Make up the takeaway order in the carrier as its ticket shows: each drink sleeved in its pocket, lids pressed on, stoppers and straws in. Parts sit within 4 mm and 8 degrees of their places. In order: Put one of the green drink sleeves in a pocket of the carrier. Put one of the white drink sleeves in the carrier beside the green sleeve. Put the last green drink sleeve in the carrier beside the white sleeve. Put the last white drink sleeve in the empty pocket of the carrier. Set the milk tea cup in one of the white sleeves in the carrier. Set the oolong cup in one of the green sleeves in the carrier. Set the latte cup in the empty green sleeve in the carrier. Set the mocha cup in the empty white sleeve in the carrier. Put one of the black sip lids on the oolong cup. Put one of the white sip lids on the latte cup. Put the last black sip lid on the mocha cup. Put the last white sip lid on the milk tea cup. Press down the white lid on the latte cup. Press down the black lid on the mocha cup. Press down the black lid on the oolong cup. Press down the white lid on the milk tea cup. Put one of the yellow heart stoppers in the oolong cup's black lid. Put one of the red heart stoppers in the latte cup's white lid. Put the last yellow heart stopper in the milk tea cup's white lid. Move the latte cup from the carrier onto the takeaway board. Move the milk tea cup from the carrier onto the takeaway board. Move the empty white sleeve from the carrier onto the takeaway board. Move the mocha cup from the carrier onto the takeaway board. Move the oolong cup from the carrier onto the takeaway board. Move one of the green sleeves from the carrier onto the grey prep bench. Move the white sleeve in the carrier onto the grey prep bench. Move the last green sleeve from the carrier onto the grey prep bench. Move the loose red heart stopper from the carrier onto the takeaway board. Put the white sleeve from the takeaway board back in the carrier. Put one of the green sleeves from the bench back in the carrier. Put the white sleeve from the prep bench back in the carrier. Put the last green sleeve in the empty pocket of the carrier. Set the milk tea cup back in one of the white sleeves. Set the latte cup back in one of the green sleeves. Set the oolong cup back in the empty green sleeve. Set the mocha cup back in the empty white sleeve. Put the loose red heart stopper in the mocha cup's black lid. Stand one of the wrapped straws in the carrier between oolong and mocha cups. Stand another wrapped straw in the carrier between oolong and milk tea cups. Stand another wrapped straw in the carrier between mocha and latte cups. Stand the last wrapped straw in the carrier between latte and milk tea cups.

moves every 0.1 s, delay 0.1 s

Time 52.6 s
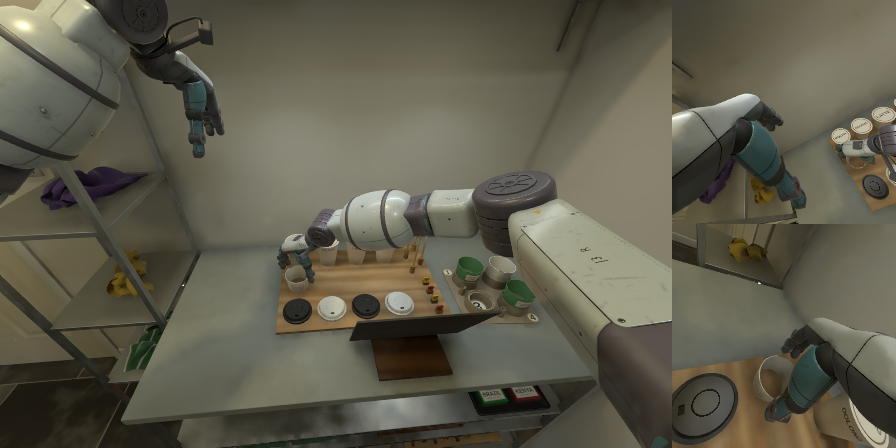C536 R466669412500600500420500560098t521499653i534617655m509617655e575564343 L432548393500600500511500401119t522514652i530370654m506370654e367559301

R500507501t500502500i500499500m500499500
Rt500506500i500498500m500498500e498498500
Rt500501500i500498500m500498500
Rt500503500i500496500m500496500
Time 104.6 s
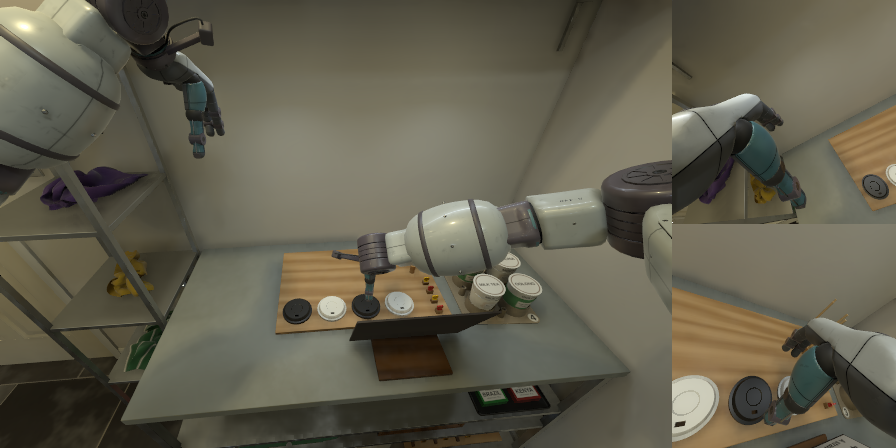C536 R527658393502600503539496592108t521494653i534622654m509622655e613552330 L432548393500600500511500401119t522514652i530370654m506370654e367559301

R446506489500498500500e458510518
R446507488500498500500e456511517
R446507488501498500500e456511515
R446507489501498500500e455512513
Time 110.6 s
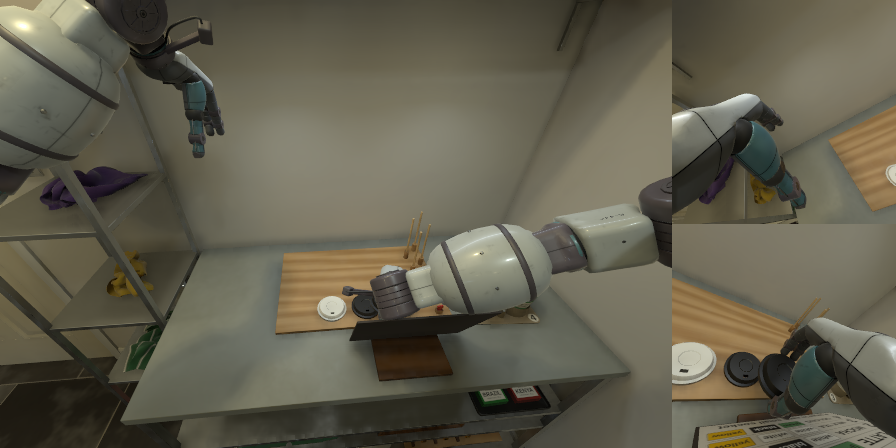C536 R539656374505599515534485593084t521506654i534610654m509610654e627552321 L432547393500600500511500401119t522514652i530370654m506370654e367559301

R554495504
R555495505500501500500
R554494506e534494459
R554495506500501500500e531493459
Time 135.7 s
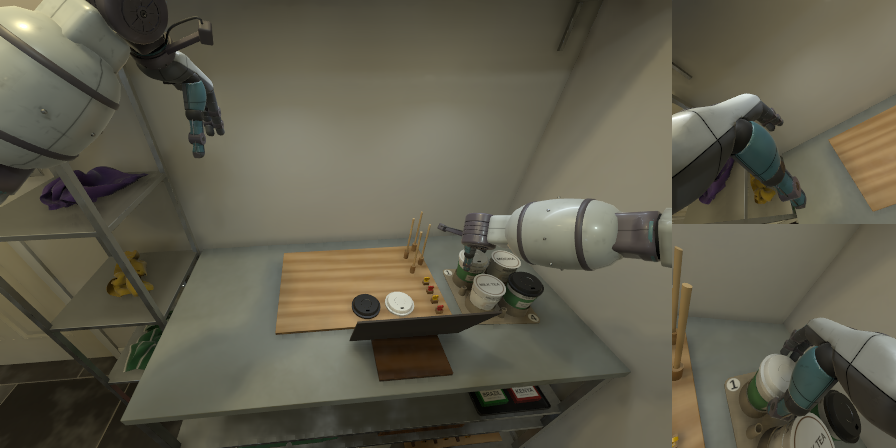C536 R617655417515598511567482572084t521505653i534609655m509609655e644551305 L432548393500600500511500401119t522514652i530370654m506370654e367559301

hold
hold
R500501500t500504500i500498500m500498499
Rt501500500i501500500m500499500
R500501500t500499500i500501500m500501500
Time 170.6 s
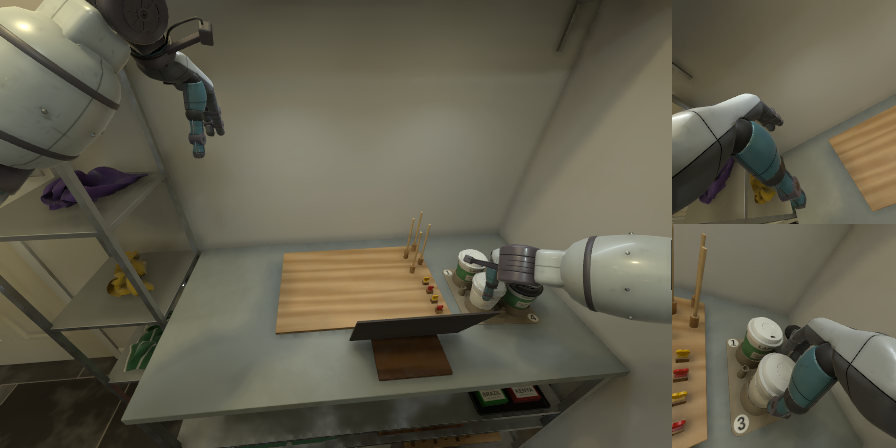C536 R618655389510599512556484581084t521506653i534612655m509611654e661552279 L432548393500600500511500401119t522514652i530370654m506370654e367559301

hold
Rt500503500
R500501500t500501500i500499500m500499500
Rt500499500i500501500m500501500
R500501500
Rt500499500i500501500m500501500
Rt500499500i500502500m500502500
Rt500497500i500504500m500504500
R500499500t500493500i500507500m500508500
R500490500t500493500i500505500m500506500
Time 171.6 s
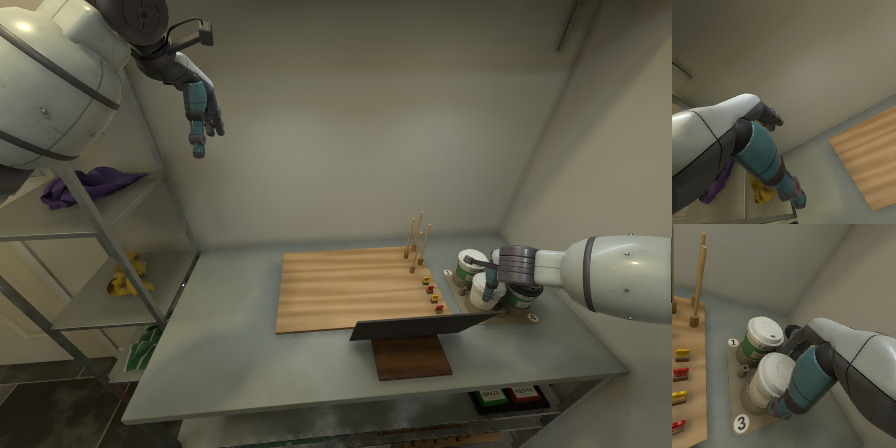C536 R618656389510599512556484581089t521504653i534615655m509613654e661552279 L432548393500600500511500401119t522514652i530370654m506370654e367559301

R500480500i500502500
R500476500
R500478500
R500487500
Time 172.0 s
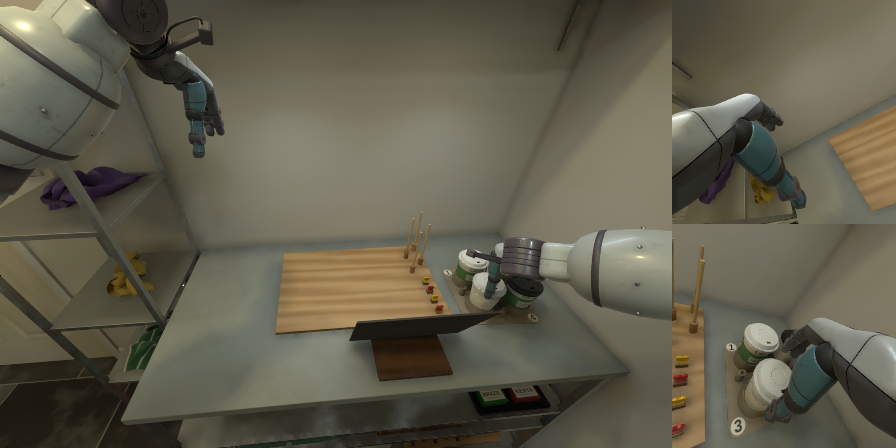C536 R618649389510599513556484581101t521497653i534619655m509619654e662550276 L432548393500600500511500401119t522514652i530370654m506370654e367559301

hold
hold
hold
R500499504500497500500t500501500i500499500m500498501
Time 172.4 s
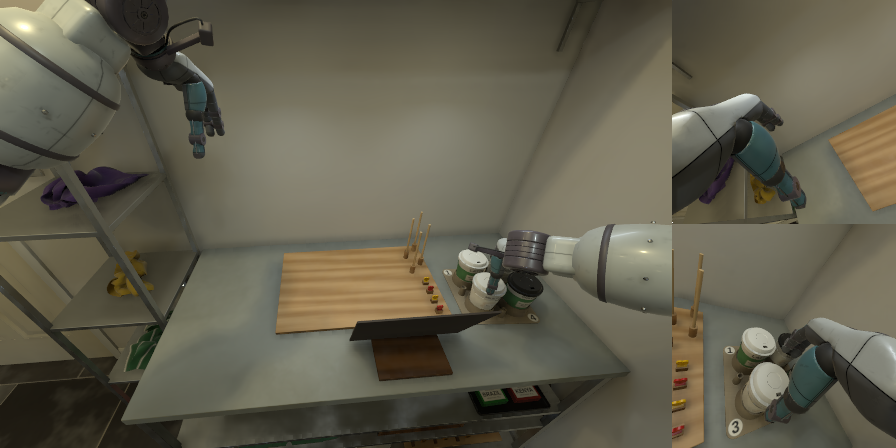C536 R618646389510599512556484581102t521497653i534619655m509619654e663550275 L432548393500600500511500401119t522514652i530370654m506370654e367559301

R500499507499493500500t500505500i500495500m500494501e500496500
R501500511498488500500t500508500i500492500m500491500e501495499
R500500515498485501500t500510500i500490500m500489500
R501501516498483501500t500510500i500490500m500489500
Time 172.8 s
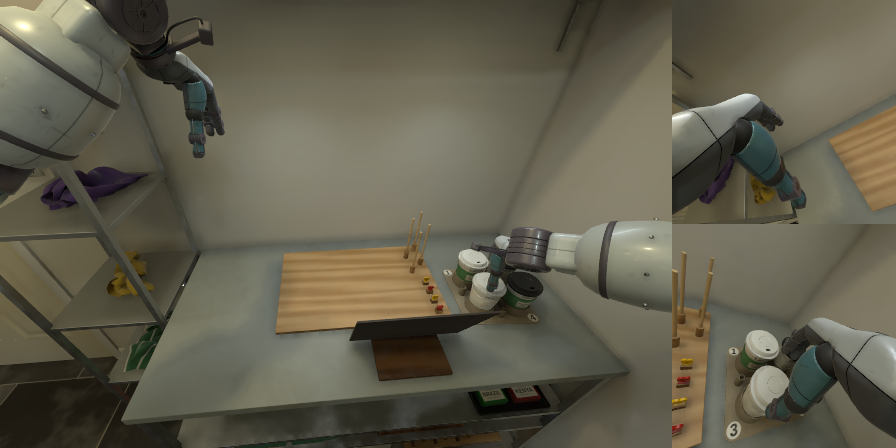C536 R618645392509599512547486587092t521502653i534614655m509614655e663549275 L432547393500600500511500401119t522514652i530370654m506370654e367559301

R501499518498482501500t500510500i500489500m500489500
R501500517498483501500t500510500i500489500m500489500
R501500517498483501500t500509500i500489500m500489500
R501500517498482501500t500509500i500489500m500489500
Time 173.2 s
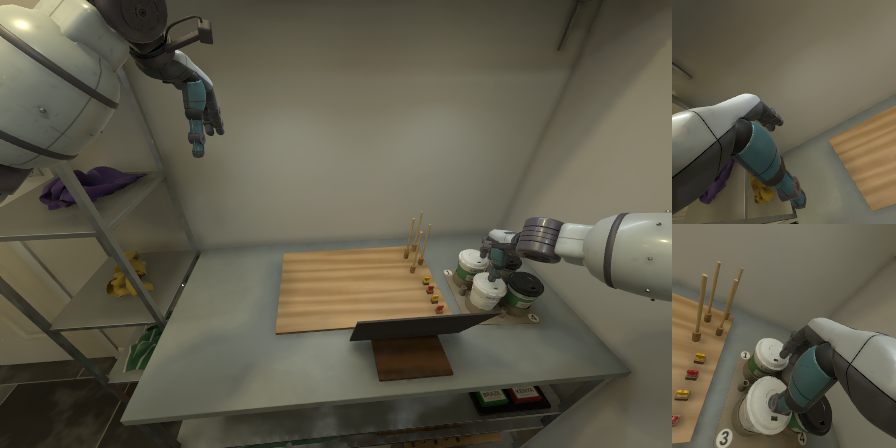C536 R618645399505599509524490597066t521514653i534601655m509600655e663548276 L432547393500600500511500401119t522514652i530370654m506370654e367559301

R501500517498482501500t500509500i500489500m500495500
R501500517498482501500t500509500i500495500m500495500
R501499518498483501500t500501499m500497499
R501499518498483500500t501512498i499493499m500490498
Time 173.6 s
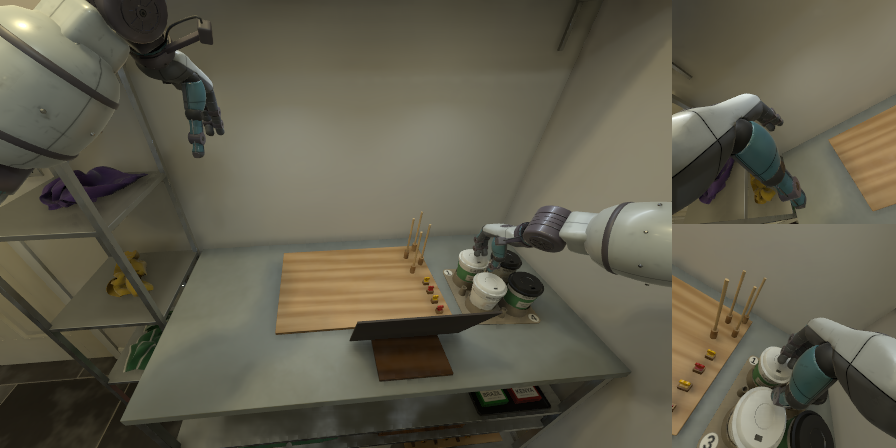C536 R618645406502600507497494600044t521525654i534588655m509590655e661546280 L432547393500600500511500401119t522514652i530370654m506370654e367559301

R501500518498482500500t500501500i500498500m500498500
R501500517498483501500t500503500i500497500m500499500
R501500516498484501500t500498501i501503500m500503501
R500500512499487500500i500502500
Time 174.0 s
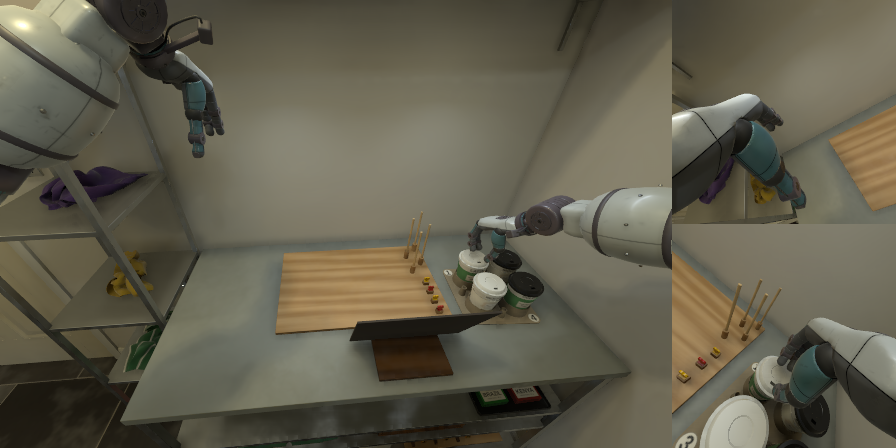C536 R619645414500600504471497596035t522530653i533585655m509585654e657545287 L432547393500600500511500401119t522514652i530370654m506370654e367559301

R500500508499491500500
R499500504m500501500
hold
R500500499
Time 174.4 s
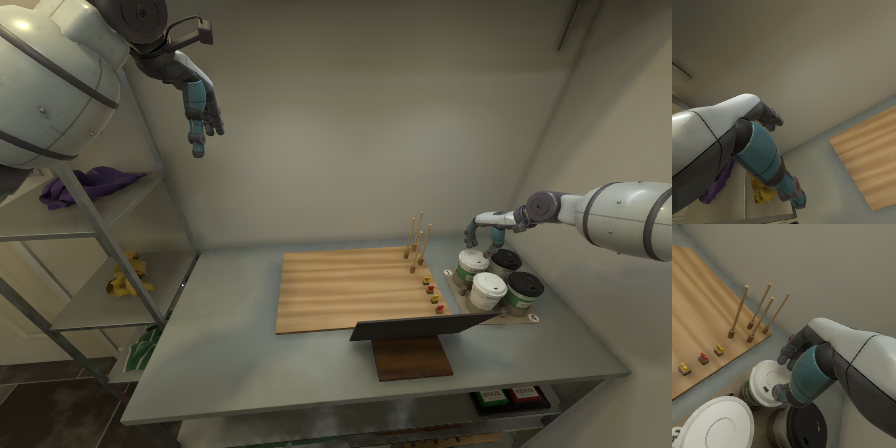C536 R618645418500600502458498591037t522529653i533587655m509586654e654548291 L432547393500600500511500401119t522514652i530370654m506370654e367559301

hold
hold
hold
R500508499501500500500
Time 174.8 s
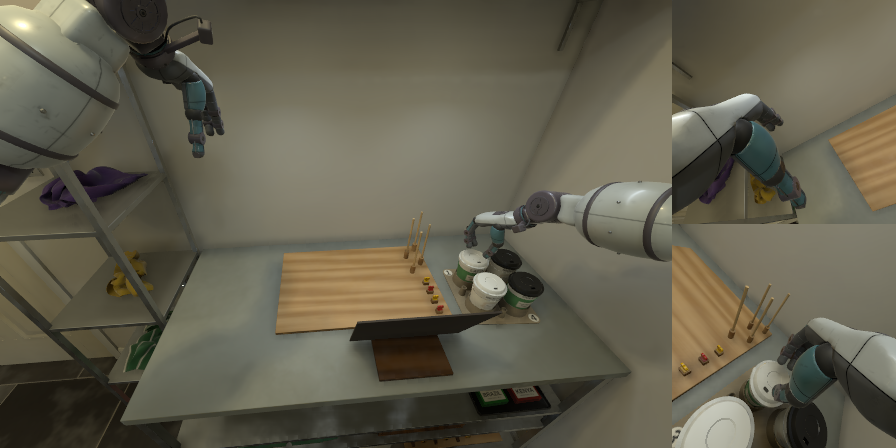C536 R618645418500600502458498591037t522529653i533587655m509587654e654548291 L432547393500600500511500401119t522514652i530370654m506370654e367559301

R499515498501499500500
R500516498
R500511500
R500509500
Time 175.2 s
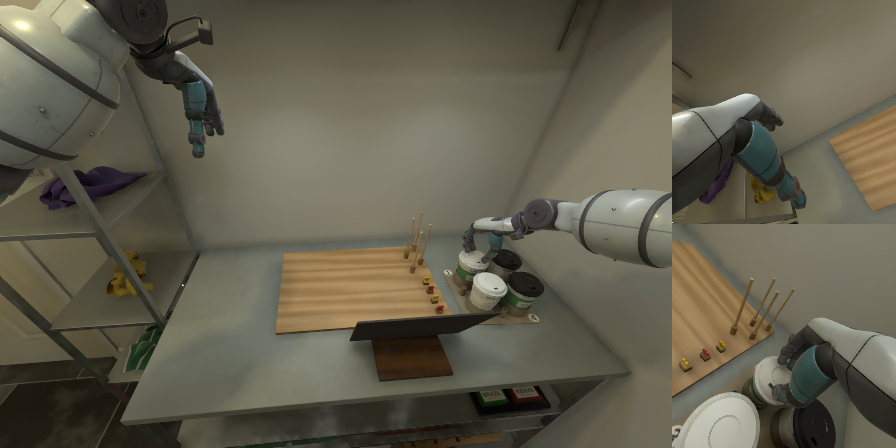C536 R618650417500600502457498590037t522529653i533587655m509587654e654550292 L432547393500600500511500401119t522514652i530370654m506370654e367559301

R500512500
R500516500t499501500
R501519500
Rt500501500i501500500
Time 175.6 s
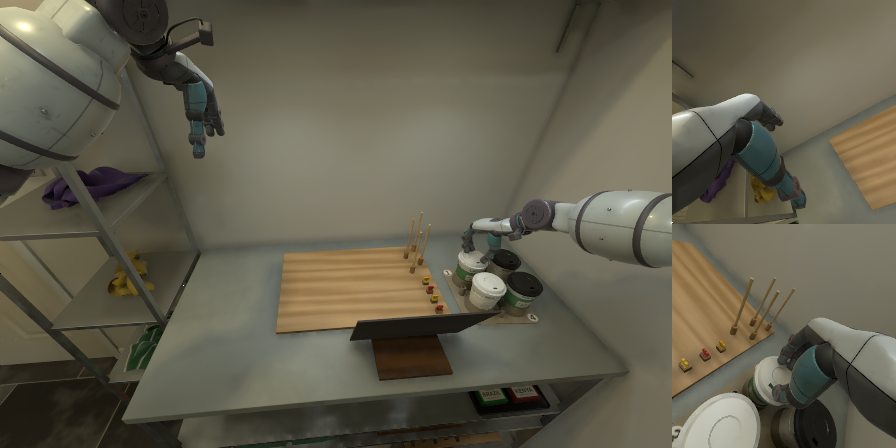C536 R619651419500600502457498590038t521529653i533586654m509587654e653551294 L432548393500600500511500401119t522514652i530370654m506370654e368559302

R501519500
R501519500
hold
R501517499
R501508499t500501500i500501500
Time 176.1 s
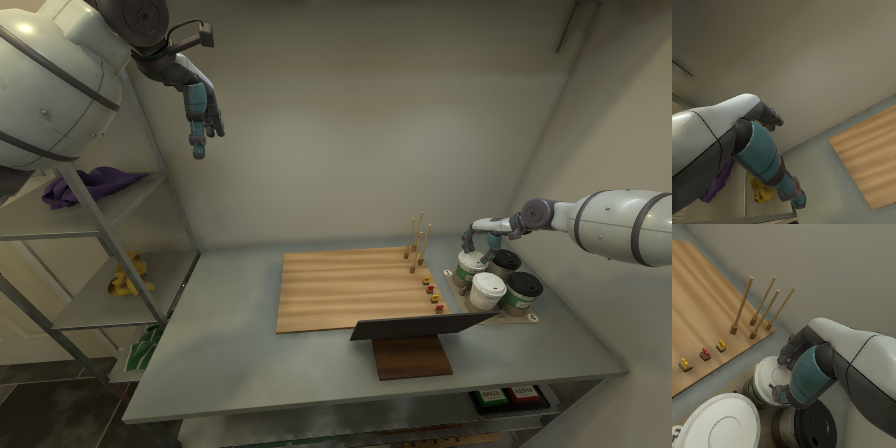C536 R619651419500600501458499591038t521528653i534586654m509587654e653551295 L432548393500600500511500401119t522514652i530370654m506370654e368559302

R503497499t501500500i500502500m500501500e504494494
R514486501t501499500m500502500
R528477502502500500500
R543483499
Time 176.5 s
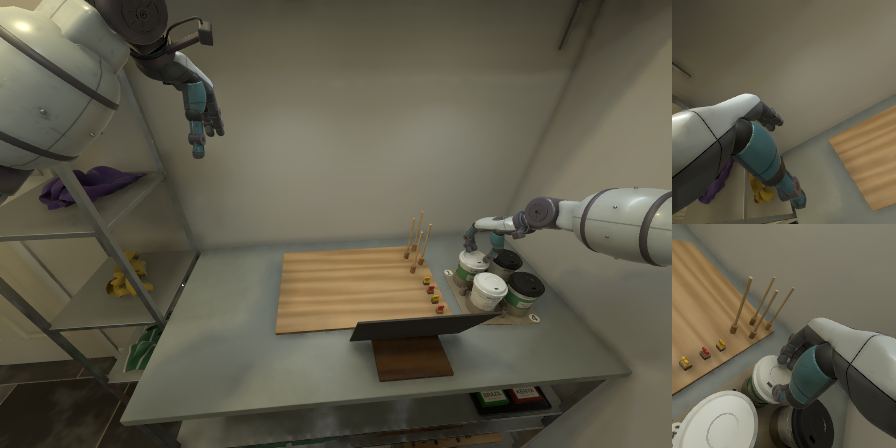C536 R621648417500600502457499590039t522529653i534588654m509588654e654549291 L432548393500600500511500401119t522514652i530370654m506370654e367559300

R550495499
R549507500e501509498
R540513502e498508502
R523517502
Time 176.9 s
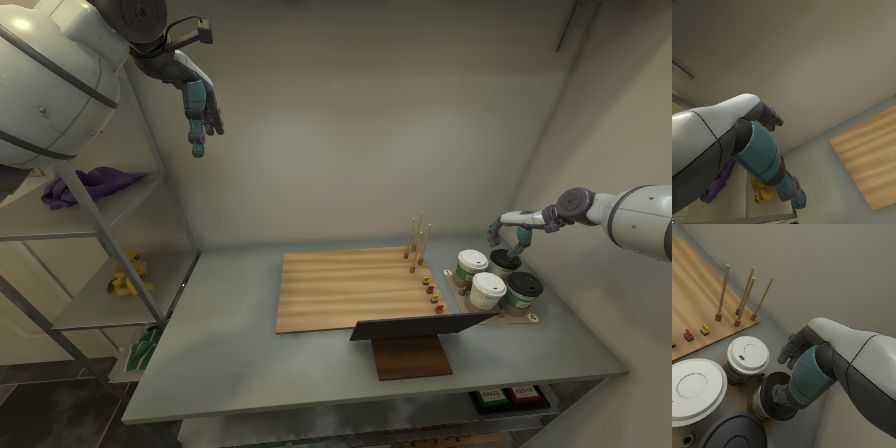C536 R641645418500600503457497590040t522528653i534588654m509589654e656552289 L432547393500600500511500401119t522514652i530370654m506370654e367559301

R507516501
R500514499
R499512499
R499514499
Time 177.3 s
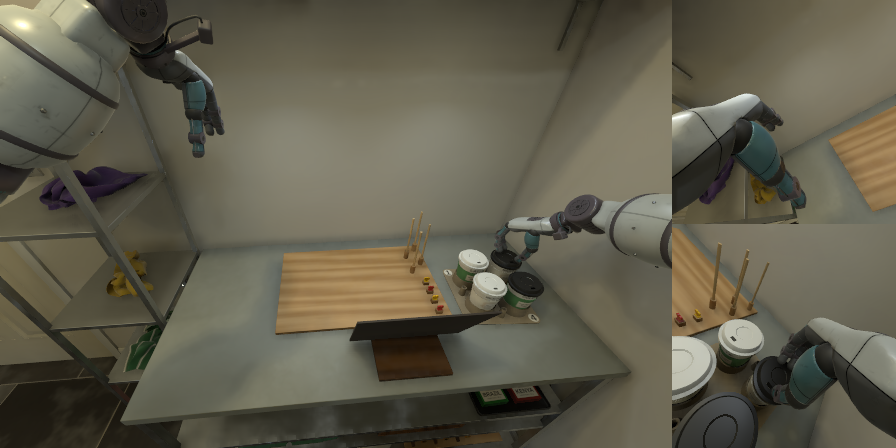C536 R647651418500600503457497590040t522528653i534588654m509589654e655556289 L432547393500600500511500401119t522514652i530370654m506370654e367559301

R500517499t500499501
R500518500i500501500
Rt501503500i500499500m500498499
Rt501507499i500497500m500496499
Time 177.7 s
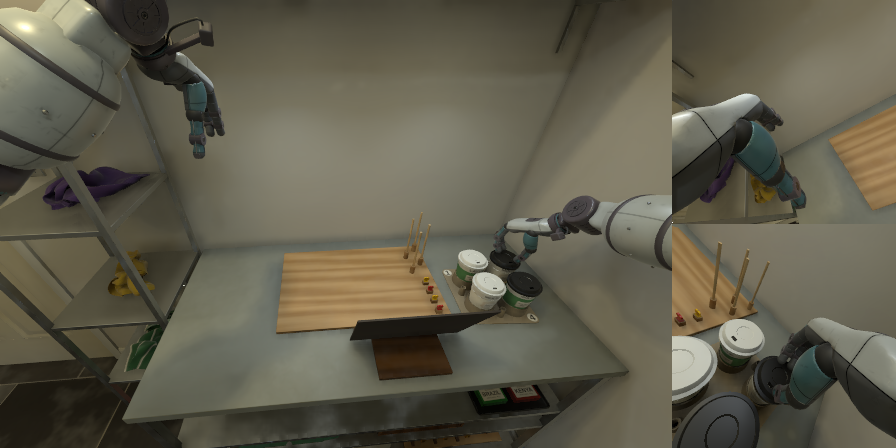C536 R647651419500600502458498591040t521529652i534589654m509589654e655557292 L432548394500600500511500401119t522514652i530370654m506370654e368559302

Rt502510499i500495500m500495499
R501515499
R500506499t502506500i499497500m500499500
R500496498t501500501i500499500m500504501
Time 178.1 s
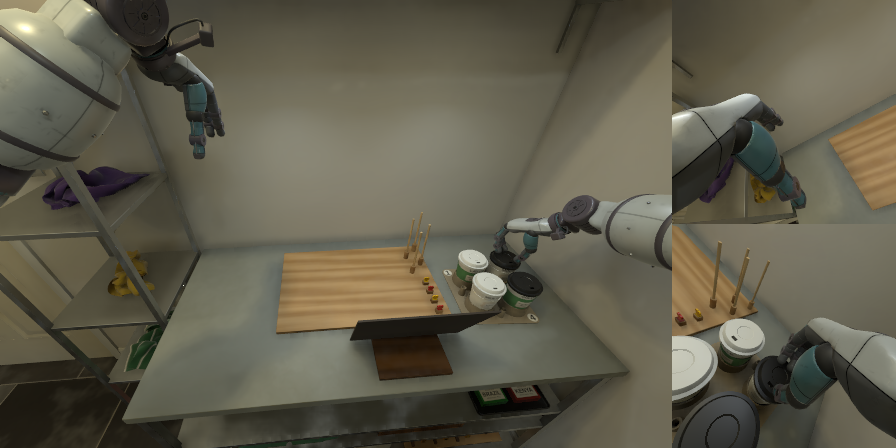C536 R647651419500600502458499591036t520530652i534589655m509585653e655556292 L432548394500600500511500401119t522514652i530370654m506370654e368559302

R499485487t501494501i500502500m500506501
R499477471e520483465
R500483454e523485455
R499494446e522491452
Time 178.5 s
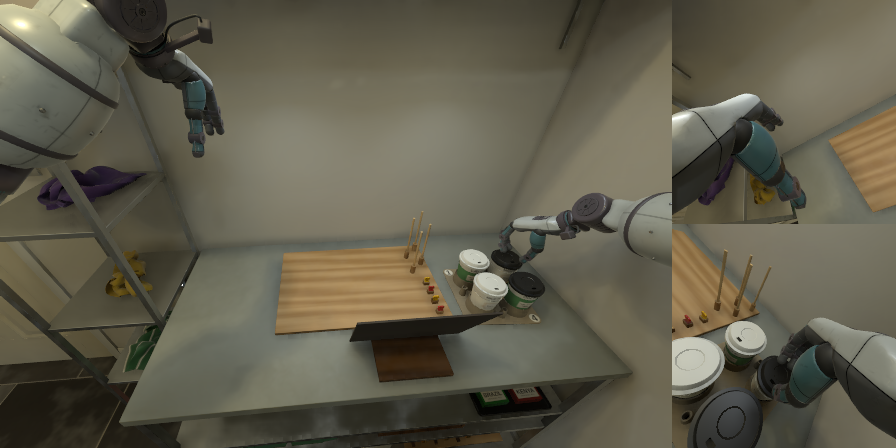C536 R646646411501600502457498590041t521528653i534589655m509589654e659552280 L432547393500600500511500401119t522514652i530370654m506370654e367559300

R500507450e518499456
R500514461
R500518479
R500518494
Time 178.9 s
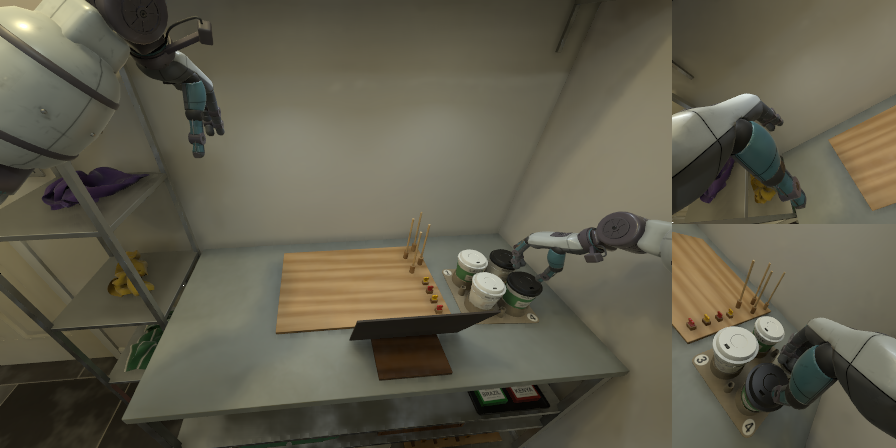C536 R647647392501600503458497590043t521527653i534590655m509590654e668551263 L432547393500600500511500401119t522514652i530370654m506370654e367559302

R499515500
R499512500
R500516499m500502501
R501517499m500501501
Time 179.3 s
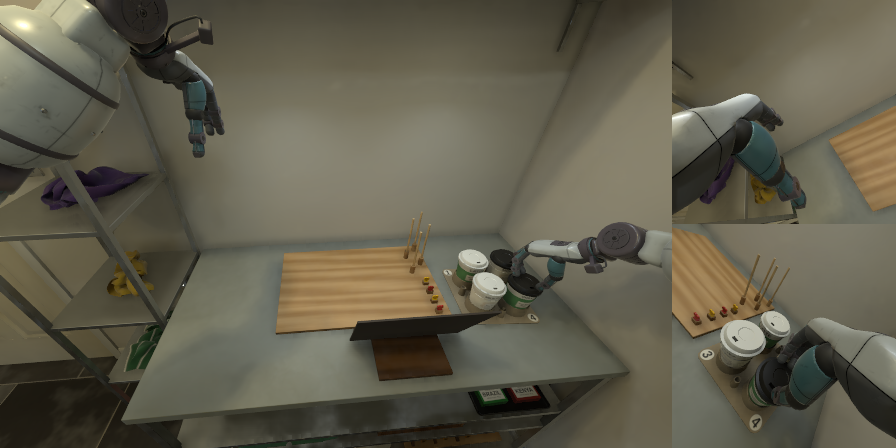C536 R647651390500600503457497590045t521525653i534590655m509589654e668552263 L432547393500600500511500401119t522514652i530370654m506370654e368559301

hold
hold
Rt502502500
Rt502503500
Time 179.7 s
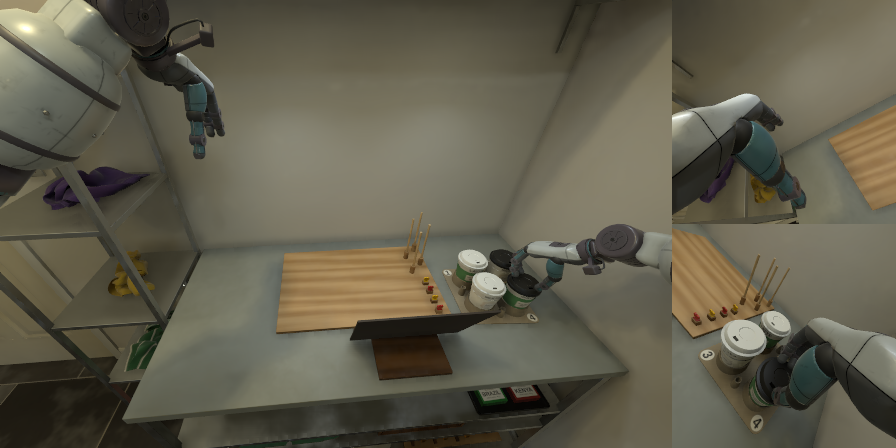C536 R647652391500600504458496591045t520524653i534590654m509590654e668552264 L432548394500600500511500401119t522514652i530370654m506370654e368559302

R502515499t503501500i500502501m500502500
R501506499i500503501
R499495500m500502500
R486485501i500502500
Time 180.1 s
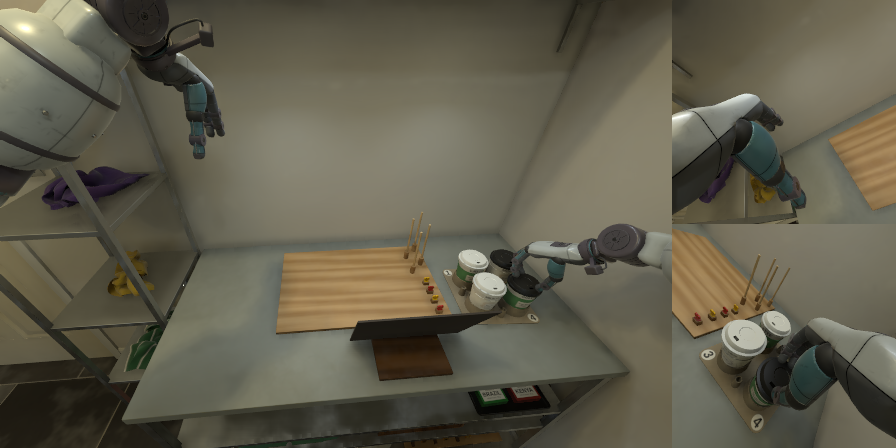C536 R647651390500600503458497590046t522525653i533591655m509592654e668552263 L432548393500600500511500401119t522514652i530370654m506370654e368559301

R470477501
R455483499t499499500i500499500
R448495498i500499500e497495510
R453508500
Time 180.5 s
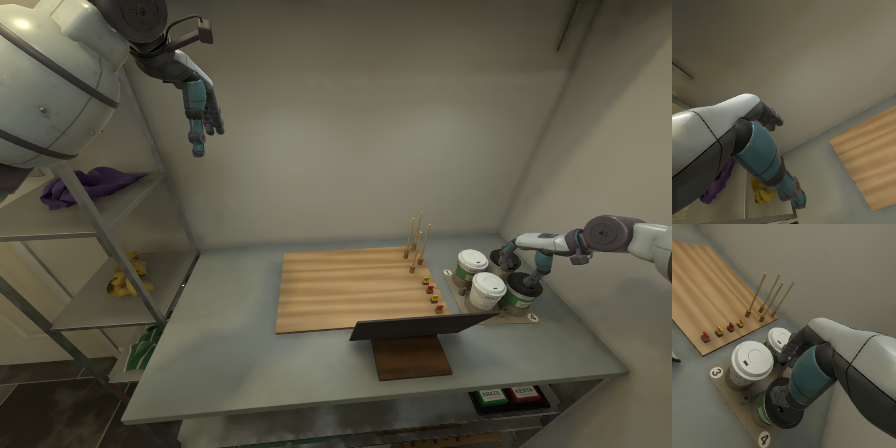C536 R632644390500600503457497590047t522525653i533592655m509592654e668551262 L432547393500600500511500401119t522514652i530370654m506370654e367559301

R464514502
R481519500
R494517499
R500514498
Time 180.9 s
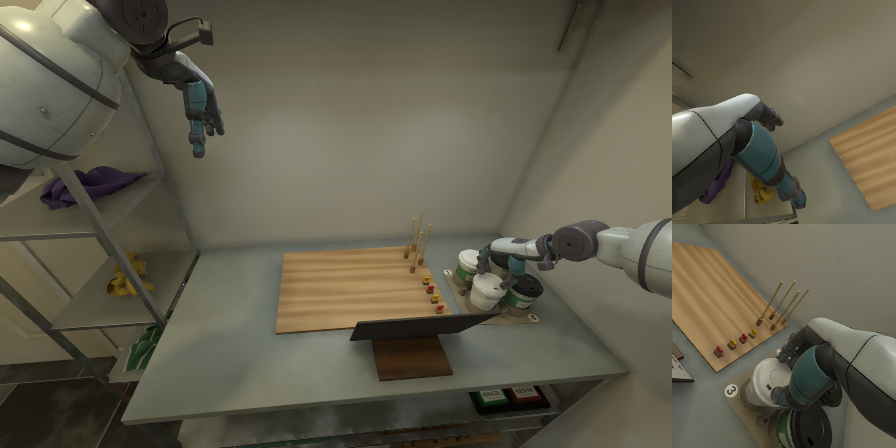C536 R619650390501600503457498590047t522524653i533592655m509592654e666550266 L432548393500600500511500401119t522514652i530370654m506370654e367559300

R500512498
R501514499
R501517499
R502518499
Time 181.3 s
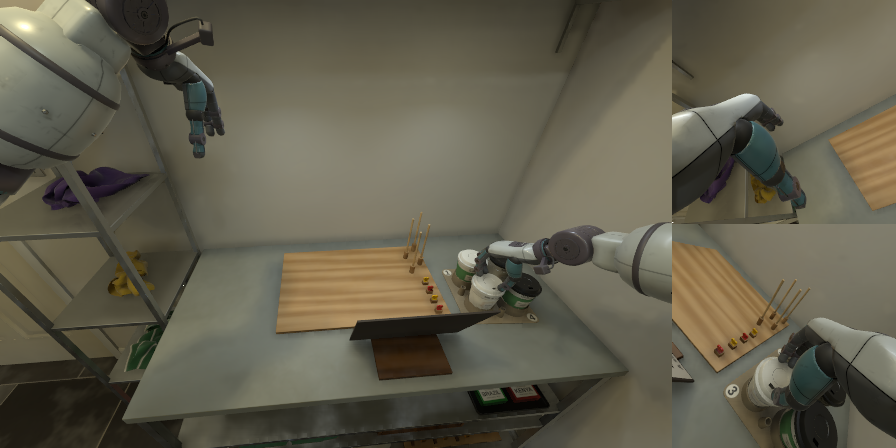C536 R619652391500600504458496591048t521523653i533591654m509592654e666551269 L432548394500600500511500401119t522514652i530370654m506370654e368559302

hold
hold
hold
R502506498t501503500i501500500m500499500
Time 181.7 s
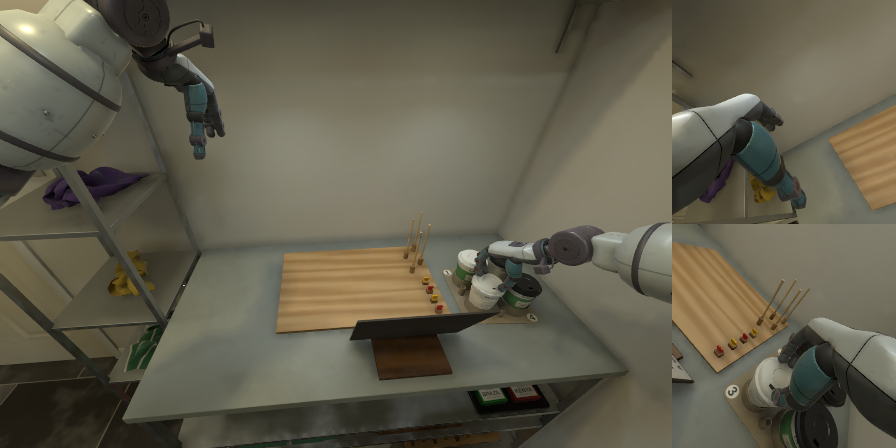C536 R619652391500600504458496591048t520523653i533590654m509592654e666551270 L432548394500600500511500401119t522514652i530370654m506370654e368559302

R502495499t501502500i501501500m500500501
R502485500t501499500i501502500m500501500
R500477501t501497500i500503500m500503500
R500484499
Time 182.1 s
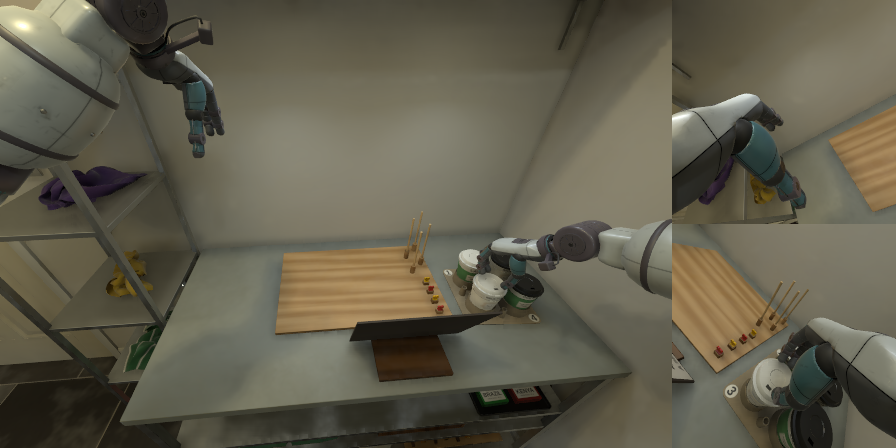C536 R619647389500600503457498590048t521524653i534592654m509592654e666551265 L432547393500600500511500401119t522514652i530370654m506370654e367559300

R500495498t500498500
hold
hold
hold
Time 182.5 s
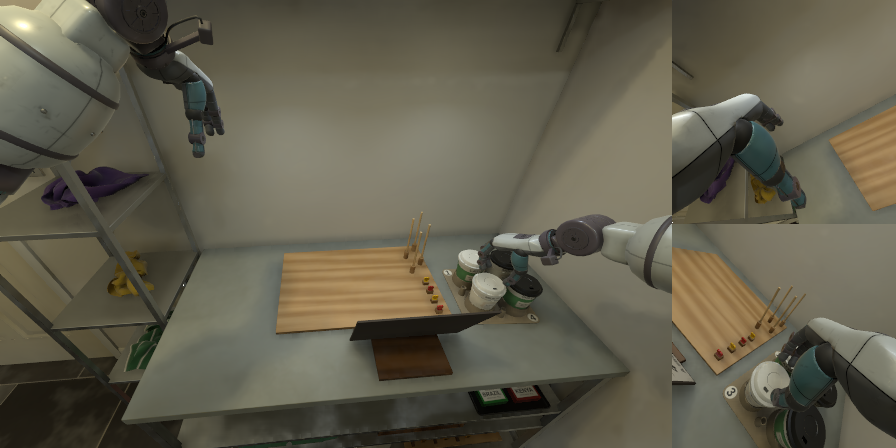C536 R619645390500600503457498590052t521522653i534594654m509595654e667550265 L432547393500600500511500401119t522514652i530370654m506370654e367559301

hold
hold
R500501499
hold
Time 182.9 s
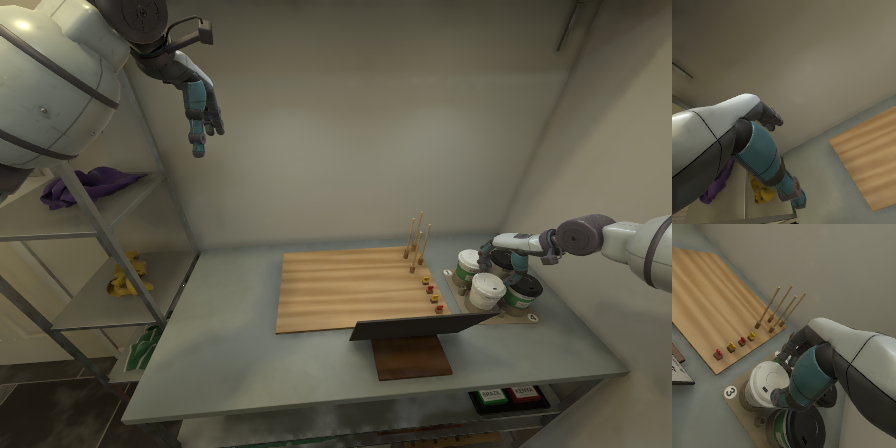C536 R619645390500600503457498590052t521522653i534594654m509595654e667550265 L432547393500600500511500401119t522514652i530370654m506370654e367559301

hold
hold
hold
Rt500499501i500502501m500499500
Rt500491502i498511503m499489496
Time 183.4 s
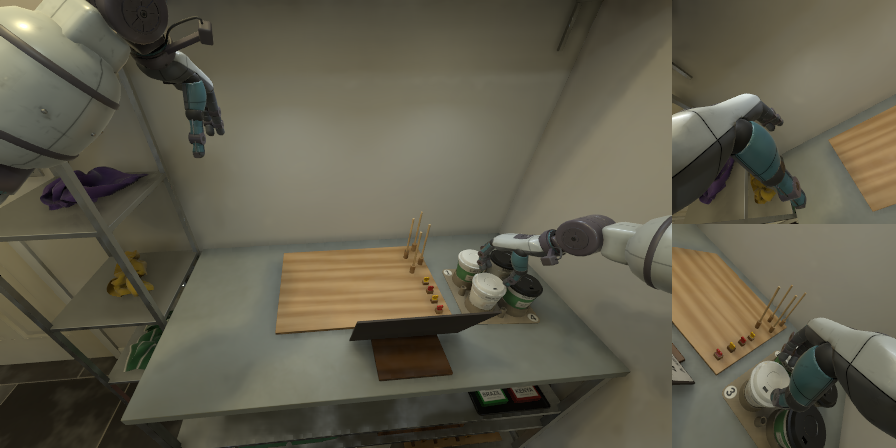C536 R619645389500600503457498590052t521522653i534594654m509595654e667550265 L432548393500600500511500401119t522514652i530370654m506370654e367559301

Rt500479502i495519502m498470475
Rt500474500i493527499m499462451
Rt500474497i491523496m501474452
Ri492514496m501490470
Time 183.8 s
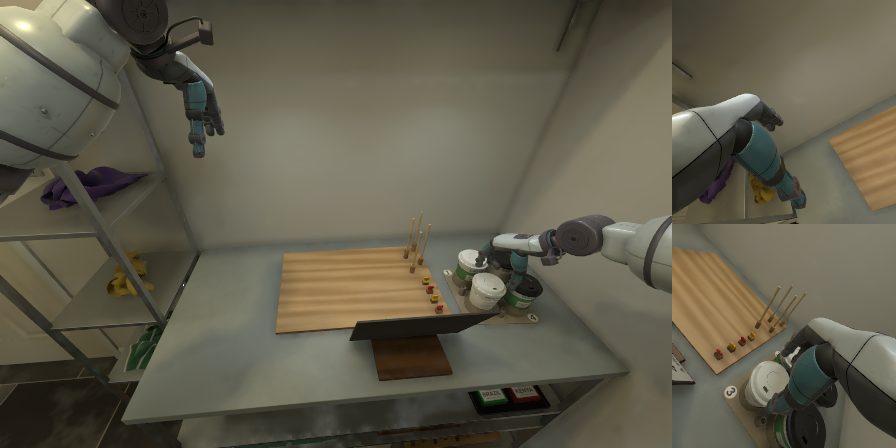C536 R619645390500600503457498590067t521502655i529615657m507563628e667550265 L432548393500600500511500401119t522514652i530370654m506370654e367559301

Ri495505498m501499486
Rm500500492
hold
Rm500500498
